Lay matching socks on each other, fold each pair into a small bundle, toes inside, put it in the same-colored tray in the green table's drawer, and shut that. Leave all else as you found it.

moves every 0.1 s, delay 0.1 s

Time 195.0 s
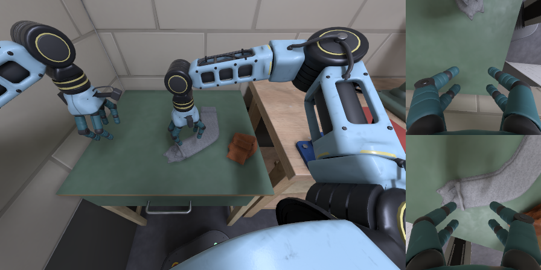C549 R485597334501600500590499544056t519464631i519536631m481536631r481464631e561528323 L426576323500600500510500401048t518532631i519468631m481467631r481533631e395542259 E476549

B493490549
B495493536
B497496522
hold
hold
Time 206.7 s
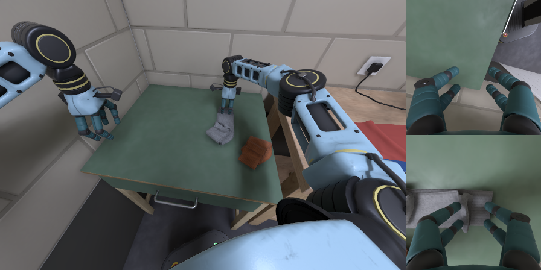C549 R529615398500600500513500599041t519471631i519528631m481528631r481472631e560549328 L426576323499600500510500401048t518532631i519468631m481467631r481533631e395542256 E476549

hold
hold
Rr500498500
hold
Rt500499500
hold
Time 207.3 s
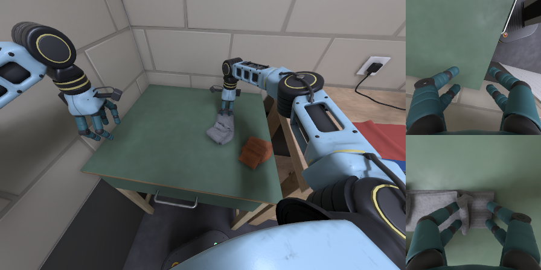C549 R529617398500600500513500599044t518470631i519531631m481531631r481470631e559550328 L426576323499600500510500401048t518532631i519468631m481467631r481533631e395542257 E476549

Rt500504500i500495500m500495500r500504500
R500502497
Rt500505500i500495500m500495500r500504500
R500502496t500505500i500495500m500495500r500504500
R500502496i500495500m500495500r500504500
R500501496t500505500i500495500m500495500r500504500
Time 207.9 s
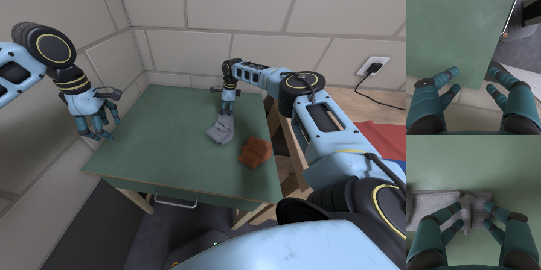C549 R529617397500600500513500599034t518474631i519525631m481525631r481474631e560550329 L426576323499600500510500401048t518532631i519468631m481467631r481533631e395542257 E476549

R500502496i500495500m500495500r500504500
R500502496t500504500i500495500m500495500
R500502496t500504500i500495500m500495500r500504500
R499502495t500504500i500495500m500495500r500499501
R500502495t500504500i500495500m500495500
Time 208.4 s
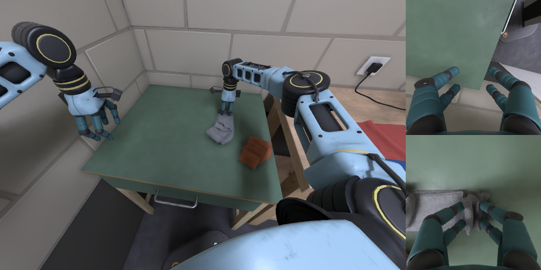C549 R528617396500600500513500599023t518479631i519518631m481518631r481478630e562549328 L426576323499600500510500401048t518532631i519468631m481467631r481533631e395542257 E476549

R499502495t500504500i500495500m500495500
R500502495t500504501i500495500m500495500
R500502495t500504501i500495500m500495500
R500502495t500499500i500494500m500495500
R500502495i500494500m500495500
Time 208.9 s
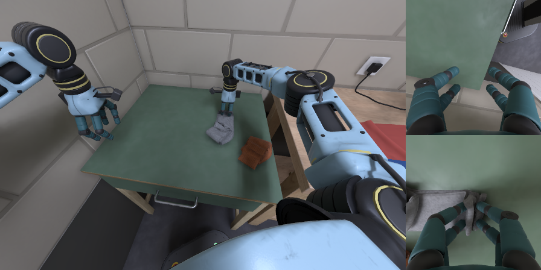C549 R528617395500600500513500599012t518485631i519513631m481512631r481479631e564549328 L426576323499600500510500401048t518532631i519468631m481467631r481533631e395542257 E476549

Ri500494500m500494500
R499502495i500494499
R499502495i500493499m500494499
R499502494i500493499m500494499
Rm500494500
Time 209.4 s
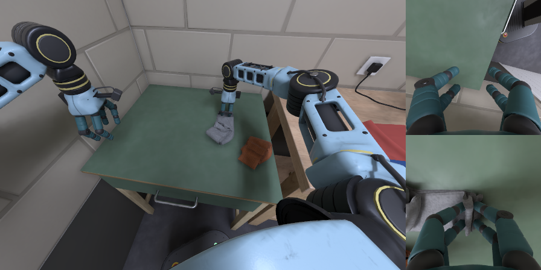C549 R528617394500600500513500599008t518482631i519506632m481505631r481479631e565548327 L426576323499600500510500401048t518532631i519468631m481467631r481533631e395542257 E476549

R500502495i500497499m500499500r500501500
R500501496t500512496i500482490m500484491r500518494
R499496495500501499500t500523489i500467476m500470476r500534483
R498490494501502499500t500530483i500460464m500462465r500542473
R497480491502503498500
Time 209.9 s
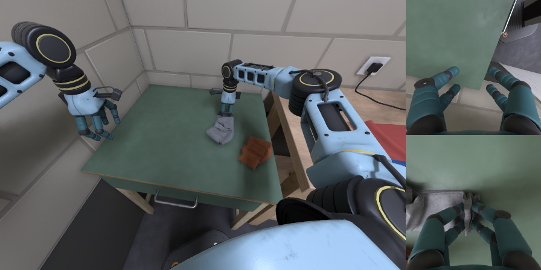C549 R528617392500600500513500599002t518484630i519503631m481501630r481482630e567548327 L426576323499600500510500401048t518532631i519468631m481467631r481533631e395542256 E476549

R495471487504505498500
R491463478506508496500t500528484
R486460468508511495500e518474490
R482462458510514494500e518474489
R479469450512517493500i500462465e515475489
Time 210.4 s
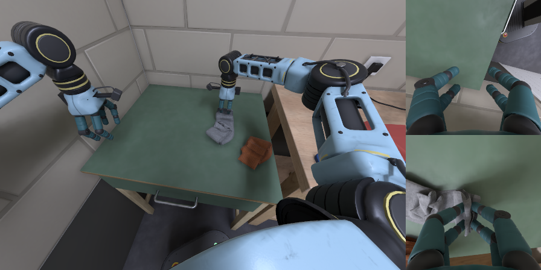C549 R525605385505600508522492597002t518484630i519502631m481501630r481482630e572542325 L426576323499600500510500401048t518532631i519468631m481467631r481533631e395542256 E476549

R477480444513518493500e510480491
R476492441514519494500e504484494
R477504442515520494500
R478514445515519495500
R481520452513516496500
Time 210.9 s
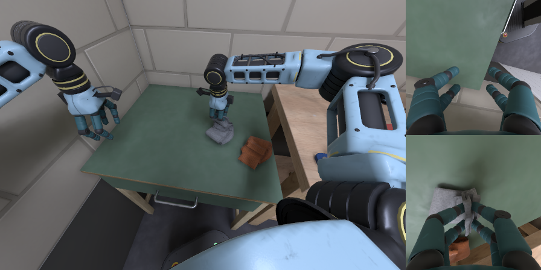C549 R517600365517596523543472586001t518485629i519503631m481501630r481483630e577534321 L426576323499600500510500401048t518532631i519468631m481467631r481533631e395542257 E476549

R485523461510513497500
R488523471507510498500
R492520479505507499500
R495514487503505500500
hold
